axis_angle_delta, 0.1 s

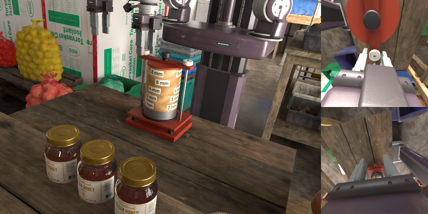R 304 -388 1057, 0 0 -100, -100 0 0, 50. L 336 -148 1032, 0 0 -100, 97 -24 0, 41. Base. Camera 1095 343 1241, -80 -43 -42, -51 86 9

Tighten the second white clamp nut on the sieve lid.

right position: 0.0 0.0 0.0
left position: 0.1 0.0 -0.1; rotation: 0.00 0.00 1.00 27.6
base: 0.0 0.0 0.0
